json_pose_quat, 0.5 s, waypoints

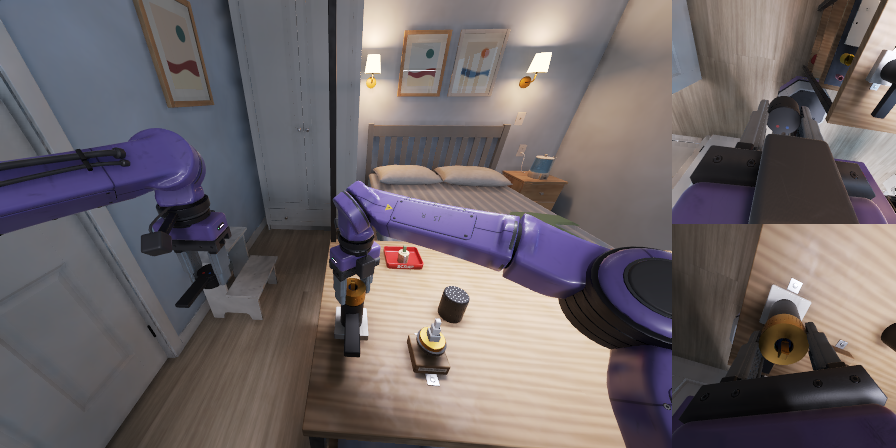R 505 -11 120, 0 0 -100, 56 -83 0, 56. L 442 259 211, 1 0 -100, 0 -100 0, 41. Base. Camera 139 5 502, 87 5 -50, 6 -100 0
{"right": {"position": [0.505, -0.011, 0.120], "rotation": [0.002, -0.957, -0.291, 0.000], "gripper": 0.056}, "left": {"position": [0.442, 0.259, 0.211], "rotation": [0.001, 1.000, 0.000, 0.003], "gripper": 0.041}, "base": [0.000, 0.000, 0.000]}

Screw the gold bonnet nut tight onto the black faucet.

{"right": {"position": [0.506, -0.011, 0.118], "rotation": [0.002, -0.953, 0.302, -0.001], "gripper": 0.046}, "left": {"position": [0.444, 0.259, 0.211], "rotation": [0.001, 1.000, 0.000, 0.002], "gripper": 0.031}}
